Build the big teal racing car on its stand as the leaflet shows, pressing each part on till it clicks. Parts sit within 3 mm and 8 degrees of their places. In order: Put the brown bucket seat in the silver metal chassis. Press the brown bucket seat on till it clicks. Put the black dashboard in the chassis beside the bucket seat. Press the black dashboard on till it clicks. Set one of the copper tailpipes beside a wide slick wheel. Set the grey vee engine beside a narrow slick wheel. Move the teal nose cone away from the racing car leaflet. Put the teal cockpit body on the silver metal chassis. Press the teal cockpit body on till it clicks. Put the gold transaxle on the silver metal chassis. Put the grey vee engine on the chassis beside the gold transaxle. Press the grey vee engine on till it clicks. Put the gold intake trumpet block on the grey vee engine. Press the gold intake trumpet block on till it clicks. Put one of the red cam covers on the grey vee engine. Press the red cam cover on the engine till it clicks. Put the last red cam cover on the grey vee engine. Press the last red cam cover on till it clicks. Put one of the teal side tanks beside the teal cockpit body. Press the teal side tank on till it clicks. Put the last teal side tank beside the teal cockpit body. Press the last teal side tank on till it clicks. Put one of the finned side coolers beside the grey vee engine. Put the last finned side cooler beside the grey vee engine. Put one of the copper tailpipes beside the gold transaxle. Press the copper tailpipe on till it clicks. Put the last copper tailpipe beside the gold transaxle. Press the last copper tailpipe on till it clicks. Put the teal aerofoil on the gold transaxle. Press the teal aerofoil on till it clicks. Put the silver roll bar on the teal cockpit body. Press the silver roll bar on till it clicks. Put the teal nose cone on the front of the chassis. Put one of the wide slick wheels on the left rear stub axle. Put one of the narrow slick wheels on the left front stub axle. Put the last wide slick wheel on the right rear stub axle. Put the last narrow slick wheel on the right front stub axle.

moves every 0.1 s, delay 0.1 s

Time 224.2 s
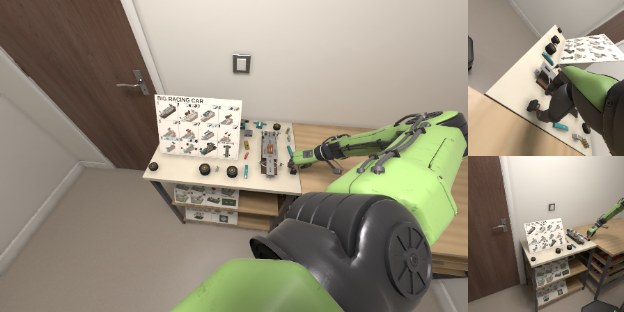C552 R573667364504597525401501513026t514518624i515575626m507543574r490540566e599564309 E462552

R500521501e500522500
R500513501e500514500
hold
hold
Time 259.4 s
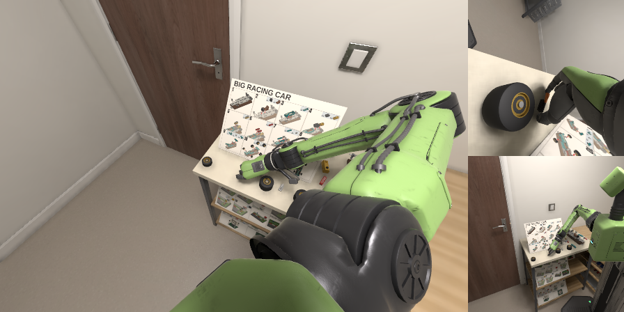C552 R512649343480586547406497466037t513512624i515582626m506545567r490541560e594556316 E462552

Rt503496500m500500505r500499505
Rt503498500m500499504r500500503
Rt503499500m500499504
Rr500500501
Rt504500500
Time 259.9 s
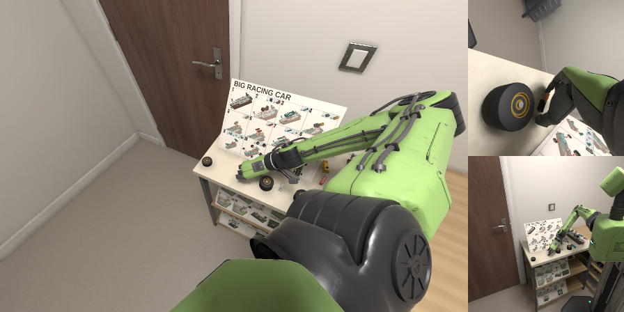C552 R512649343480586547406498465039t514509624i515582626m506544574r490540566e594556316 E462552

hold
Rt504494500i500506500
Rt504493501
hold
Rt504494500
hold
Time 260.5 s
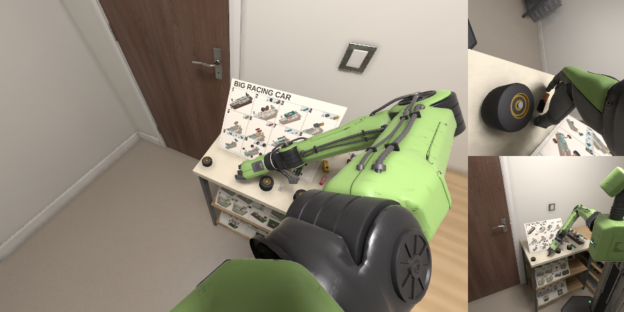C552 R512648343480586547406498465047t515504625i515588626m506544574r490540566e594556316 E462552

hold
Rt503498500
R501498501t503499500
R501493501t503500500e501494499
R500488500t501501500e501489499
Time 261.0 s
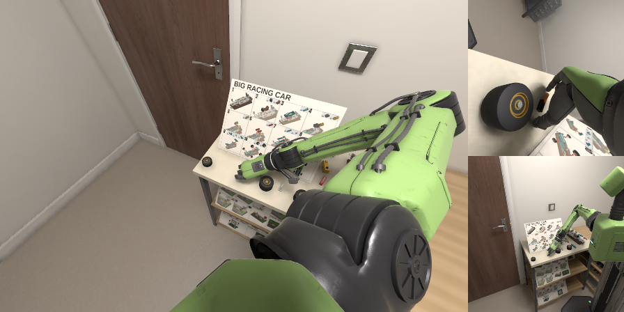C552 R512649343481586547406498466049t518502624i515588626m506544574r490540566e594556316 E462552

R500483499t498503500e501484499
R500479499e500480500
R500475500t498502500e499476501
R500472500e498474502
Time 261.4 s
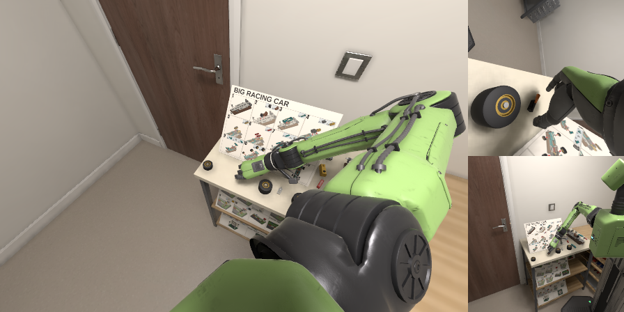C552 R512648343480586547406497466046t516505624i515588626m506544574r490540566e594556316 E462552

R500471500e498474503
R502472499e499475502
R503474499e500477500
R503473499e500477500
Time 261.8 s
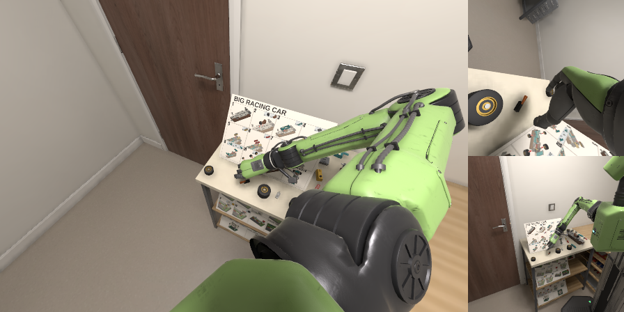C552 R511648343481586547406498465046t516505624i515588626m506544574r490540566e593555317 E462552

R503473499e500477500
R502473499e500477500
R503474499e500477500
R503474499e500477500
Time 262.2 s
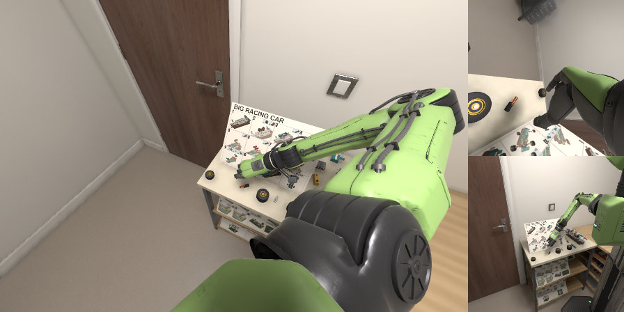C552 R511648343480586547406498465046t516505624i515588626m506544574r490540566e593555317 E462552

R503474499e500477500
R502473499e500477500
R502474499e500477500
R502473499e499476501
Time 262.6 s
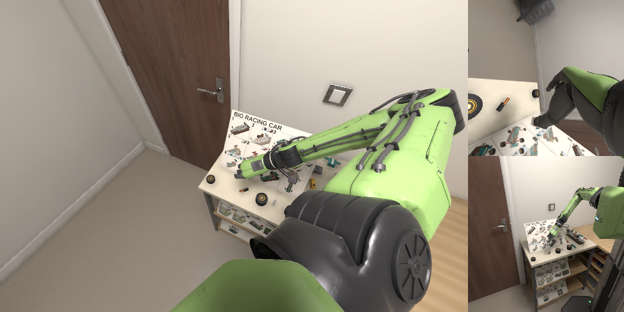C552 R511648343480586547406498465046t516505624i515588626m506544574r490540566e593555317 E462552

R503473499e500477500
R503473499e500477500
R503473499e500477500
R503473499e500477500
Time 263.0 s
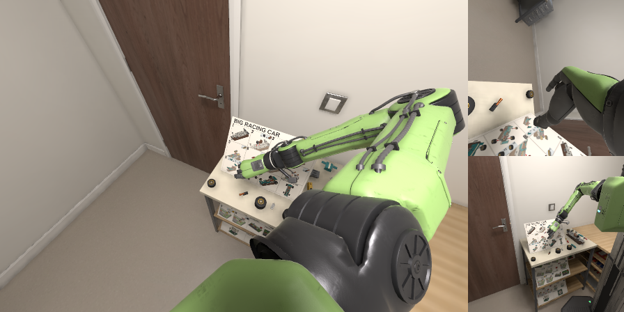C552 R511648343481586547406498466046t516505624i515588626m506544574r490540566e593555317 E462552

R503473499e500477500
R503474499e500477500
R503474498e500477500
R502476498e501478499
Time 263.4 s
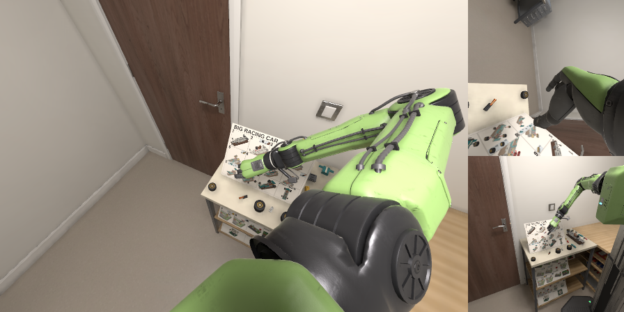C552 R512648343481586547406498465046t516505624i515588626m506544574r490540566e593555317 E462552

R502478499e502480497
R502483499e502484497
R501490500e501490499
R500496500e500496500
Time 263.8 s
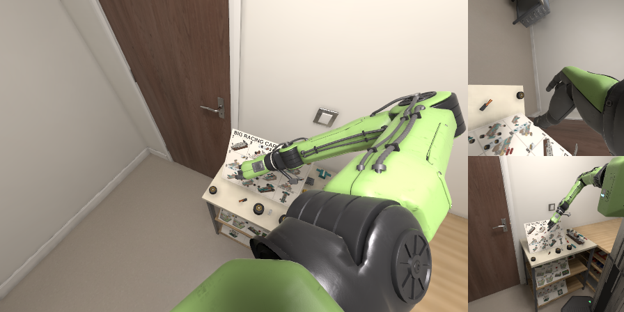C552 R512649343480586547406497466046t516505624i515588626m506544574r490540566e594556316 E462552

hold
R499499500
hold
hold
R503499511502502500500t499502500i500499500
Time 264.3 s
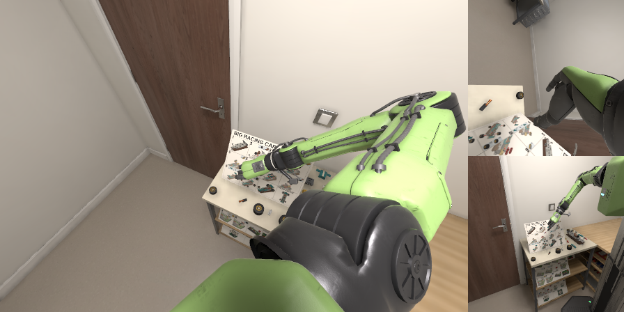C552 R512649342480586547406497466046t516505624i515588626m506544574r490540566e594556316 E462552

R507499525503505500500t499505500i500496500
R513498539504508501500
R517497547504510502500t500504500i500496500
R521495550505512502500t500503500i500497500
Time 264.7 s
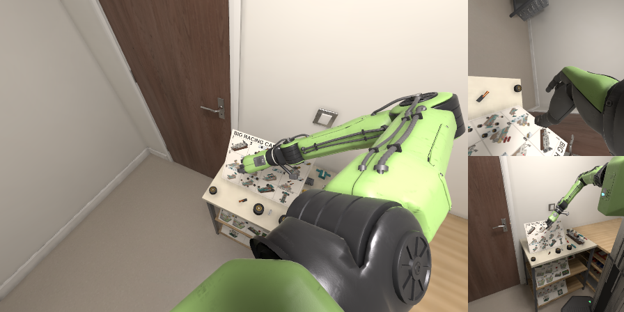C552 R516648354484584552404498473040t515509624i515584626m506544574r490540566e595557315 E462552

R523493550505512502500t501509500i501491500m500500498r500500498
R525493548505512502500t500502500i500497500m500499500r500500501
R528493546504512503500t500499500i500501500m500500501r500500501
R532495543503512503500m500500501r500500501
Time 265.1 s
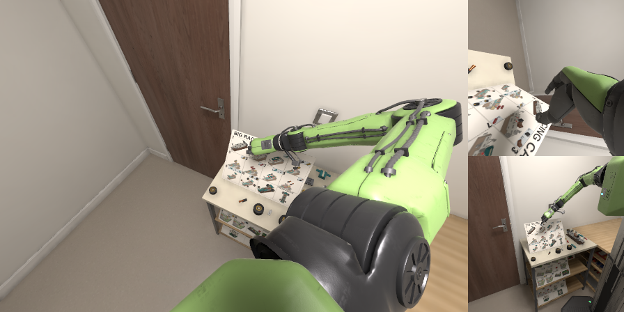C552 R526645375490580559401496490032t515514624i515578626m506543574r490540566e596560314 E462552

R538497539502513503500
R543501533500513503500
R547505526498513503500
R550510516496511503500
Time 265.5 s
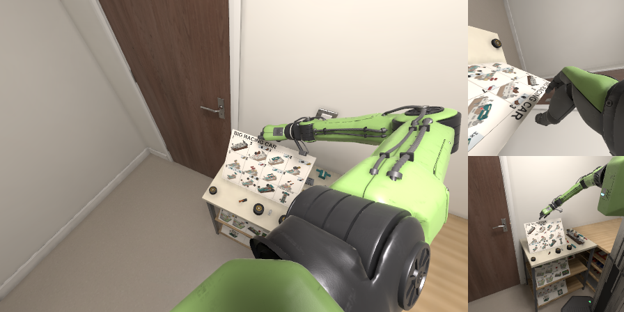C552 R543645391498579561401491508036t515511624i515582626m506544574r490540566e597563311 E462552

R551514507494510503500
R551517499493510502500
R551518493492510501500
R551517488491509501500
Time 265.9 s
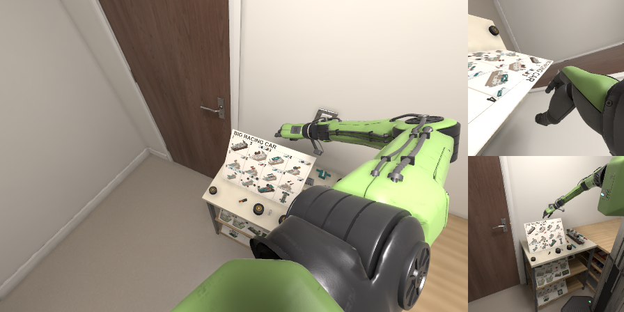C552 R565651393503585553403489523036t515511624i515582626m506544574r490540566e598567308 E462552

R550515484491508502500
R549515481491508501500
R548513478491508501500
R548510476491508501500
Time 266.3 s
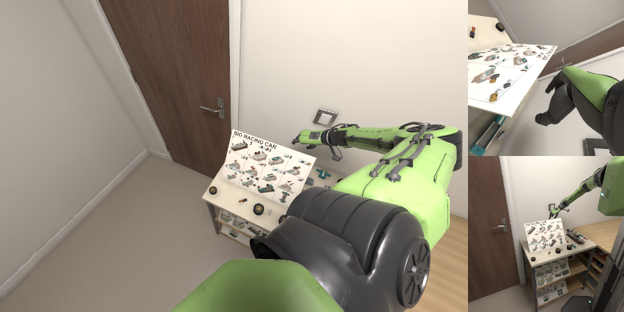C552 R586658386506591541407490535036t515511624i515582626m506544574r490540566e600569305 E462552

R547508475491508501500
R540506477492507500500
R533503480494505500500
R525501484495504500500
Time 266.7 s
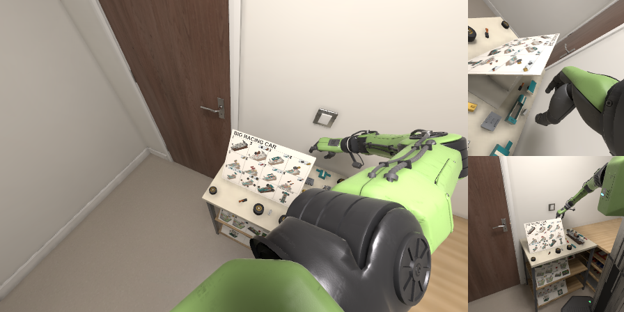C552 R604661376508595529411494546036t515511624i515582626m506544574r490540566e601570302 E462552

R517501488497503500500
R508500494498502500500
R503500498
hold
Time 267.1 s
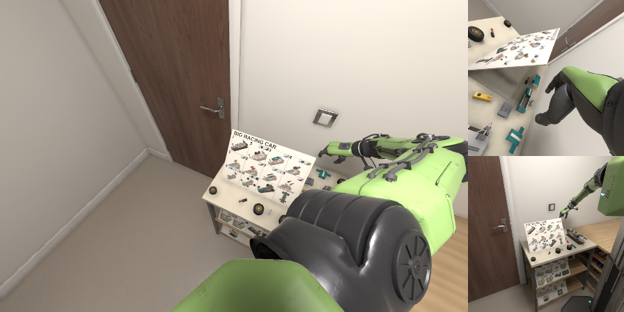C552 R610662371509596525413495549036t515511624i515582626m506544574r490540566e602571301 E462552

hold
R499501500
R499506500e500506500
R500514500e500514500
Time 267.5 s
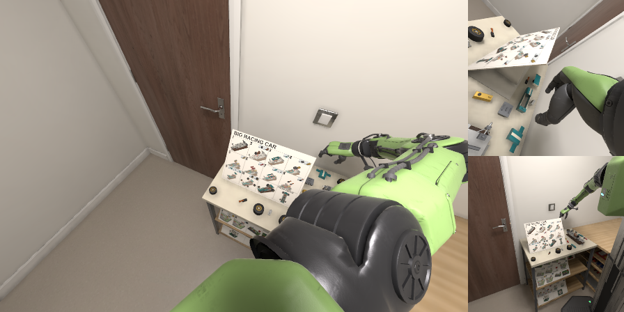C552 R610662371509596525413495549036t515511624i515582626m506544574r490540566e602571301 E462552

R500522500e500521500
R500527501e500525499
R500530501e501526498
R500527501e500525498
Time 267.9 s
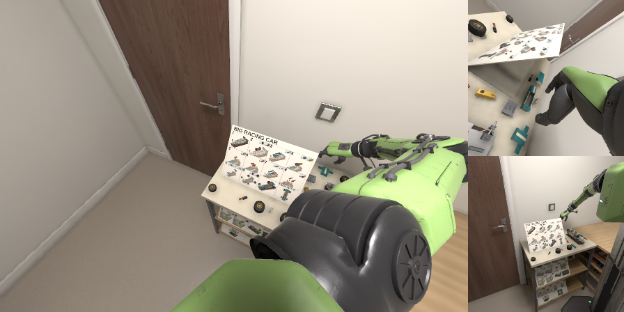C552 R610663371510596526413496550036t515511624i515582626m506544574r490540566e602571301 E462552

R500525501e500524499
R501524501e500523500
R501523501e500523500
R501524501e500523500
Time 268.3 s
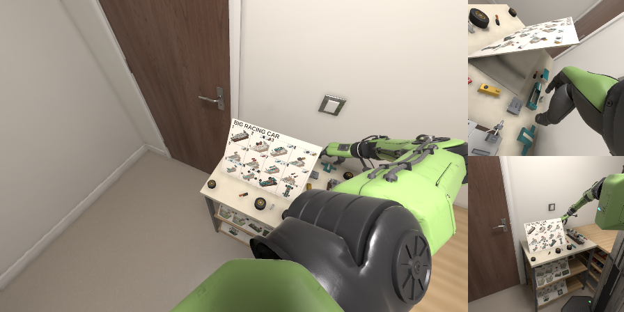C552 R610663371510596526413496550036t515511624i515582626m506544574r490540566e602571301 E462552

R500524501e500523500
R500520501e500521501
R500513501e499516502
hold
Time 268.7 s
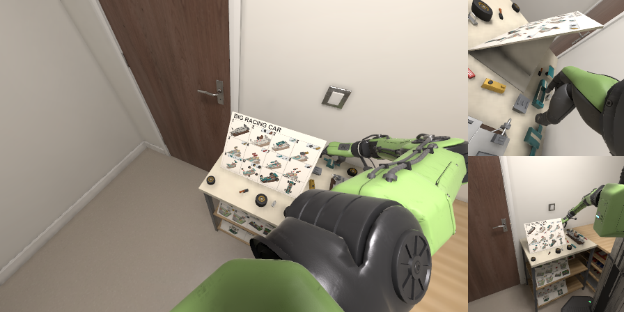C552 R610662371509596525413495549036t515511624i515582626m506544574r490540566e602571301 E462552

hold
hold
hold
hold
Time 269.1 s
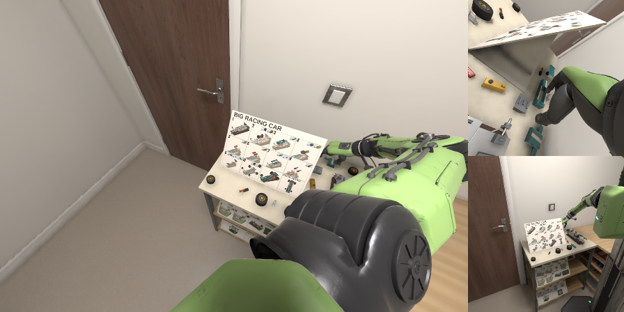C552 R610661371509596525413495549036t515511624i515582626m506544574r490540566e602571301 E462552

R495499501499497498500
R491498501498494497500
R489498501498494497500
R491498500498495498500
